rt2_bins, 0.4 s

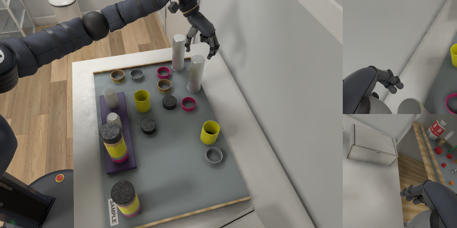R 465 -197 253, 0 0 -100, 100 0 0, 96, tips 15 -12 123, 21 106 124, 4 106 125, -13 107 122, -28 104 102. L 571 578 210, -3 -17 -98, -99 17 0, 68, tips 15 -5 124, 24 -88 125, 6 -89 125, -10 -40 66, -22 -39 60. Base. Camera 604 -95 772, -11 56 -83, 98 22 2

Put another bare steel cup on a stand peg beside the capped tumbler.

0 128 128 128 128 128 128 0 128 128 128 128 128 128 128 128 128 128 128 128 128 128 128 128 128 118 128 128 128 74 128 128 128 128 128 128 128 128 128 128 128 128 128 128 128 128 128 128
